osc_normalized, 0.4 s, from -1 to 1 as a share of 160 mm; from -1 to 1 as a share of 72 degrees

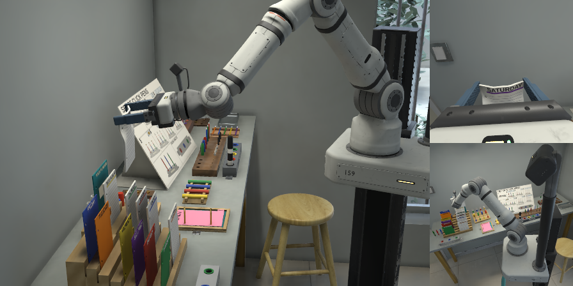R 640 -480 1162, 35 -92 -17, -93 -36 3, 94. Base. Camera 1723 303 1531, -85 -43 -32, -45 89 0

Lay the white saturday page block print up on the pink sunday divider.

[-0.548, 0.153, -0.032, -0.024, 0.050, 0.070, -0.69, 0.000, 0.000, 0.000]
